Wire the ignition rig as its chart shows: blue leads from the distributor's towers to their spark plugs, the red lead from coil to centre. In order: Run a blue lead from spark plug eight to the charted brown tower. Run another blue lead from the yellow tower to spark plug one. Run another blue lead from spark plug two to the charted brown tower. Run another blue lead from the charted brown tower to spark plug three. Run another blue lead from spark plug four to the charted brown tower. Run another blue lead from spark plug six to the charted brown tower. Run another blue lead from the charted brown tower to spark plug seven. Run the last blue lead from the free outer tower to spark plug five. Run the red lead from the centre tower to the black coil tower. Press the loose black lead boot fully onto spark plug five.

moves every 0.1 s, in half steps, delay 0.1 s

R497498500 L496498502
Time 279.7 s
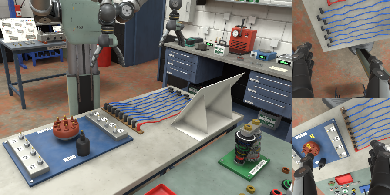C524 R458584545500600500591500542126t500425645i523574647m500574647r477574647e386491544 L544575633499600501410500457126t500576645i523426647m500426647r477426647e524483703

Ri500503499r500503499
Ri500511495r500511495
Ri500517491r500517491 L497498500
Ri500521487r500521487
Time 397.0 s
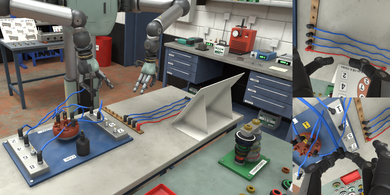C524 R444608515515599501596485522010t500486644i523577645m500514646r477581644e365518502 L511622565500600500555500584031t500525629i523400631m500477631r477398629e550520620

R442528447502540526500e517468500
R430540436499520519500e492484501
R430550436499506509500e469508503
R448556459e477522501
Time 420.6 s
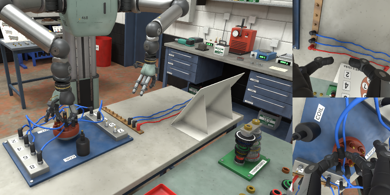C524 R421633487499600503403498522009t500486644i523579645m500514646r477578645e362521503 L511622560500600500555500584030t500525629i523398629m500477631r477398629e548520616

R499530502
R499526502
hold
hold
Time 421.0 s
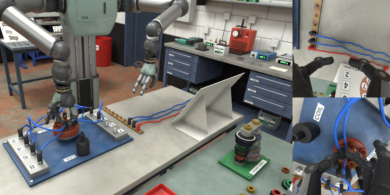C524 R421636487499600502403498522009t500488643i523579645m500515645r477578645e363523503 L511622561500600500555500584030t500525629i523398629m500477631r477398629e548520616

R497516500
R496502502
R496490502 L498498499
R497490500
R497490500500500500500
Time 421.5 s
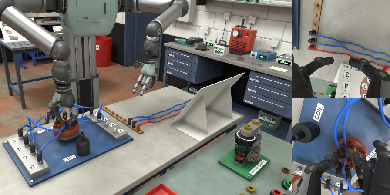C524 R421635487498600503403498522010t500487643i523579645m500514646r477578645e363523503 L511623560500600500555499584030t500525629i523398629m500477631r477398629e548520616

hold
hold
R499494502t500517492m500472486 L518504520
R500496500t500506498m500490497 L540512537500502500500
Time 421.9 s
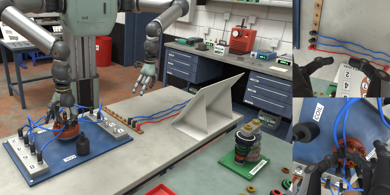C524 R421635487498600503403498522010t500486644i523579645m500514646r477578645e363522503 L511622561500600500555500583030t500525629i523398629m500477631r477398629e549520618

Rt500499500m500501500 L563518556500504500500e526502560
R499494502 L580522571499506502500e530500582
R499472502m500500499 L590526580499508502500
R504444505500502500500t500500499m500500499 L590526580498508499500
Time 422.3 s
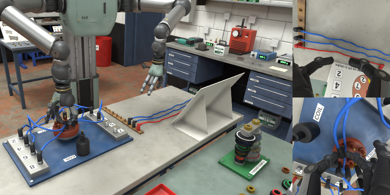C524 R421634487498600503403498522014t500484644i523579645m500516647r477578645e362521503 L526627574500600500558500581030t500525629i523398629m500477631r477398629e555521636

R527430524500514500500t500498500i500502499m500503500r500502499e513464499 L590526580500510497500
R552432544499528502500t500493500i500512493m500507500r500512493 L592526581501510498500
R579460562499538502500t500492501i500514492r500514492 L592526579500510500500e504504578
R599488574497546500500i500514492r500514492 L595528581500510500500e500502573
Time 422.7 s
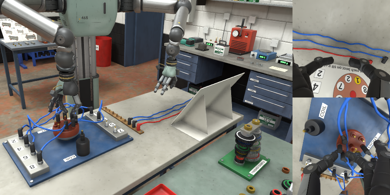C524 R429620493499600502407498537020t500481644i523584642m500519646r477584642e368516502 L546633591500600500564500577030t500525629i523398629m500477631r477398629e557522656

R606504579499550502500i500512492m500502501r500511492 L592526579498510499500e498502562
R606504582500556500500i500510492r500510492 L592526579498510499500
R603502579498558499500i500507494r500508494 L587526578498510499500
R599504579498558499500i500505496e609510522 L583526577501508498500e494520537
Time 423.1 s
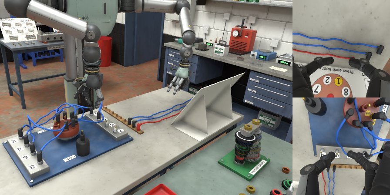C524 R453621510499600501428498570028t500477645i523599632m500522647r477598632e390520504 L567639608499600500570501572030t500525629i523398629m500477631r477398629e556523670

R599508579498556499500t500499500e615504531 L577534571501506498500
R598514576498552499500e615502541 L570544564
R587540568498546499500e603518548 L563552554500502497500
R570564554498538499500e584544547 L551554545
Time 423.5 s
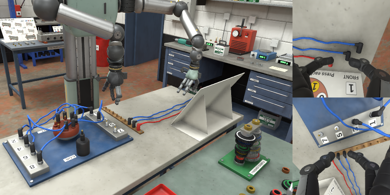C524 R473623525499600500458499591028t500476645i523603629m500522647r477602629e408521509 L582647622499600500572500569030t500525629i523398629m500477631r477398629e556526673

R549582539500528497500e557570540 L538546536
R533586526500518497500r500500499e544572538 L527532524
R521576519 L511516512
R512554514r500501499 L499502504
